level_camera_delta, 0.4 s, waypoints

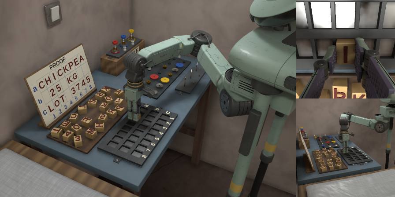R -38 812 1030, 0 100 0, -46 0 -89, 27. Base. Camera 852, 1 58 82, 100 -2 0

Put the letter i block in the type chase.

R500503500501499500515 B500500500
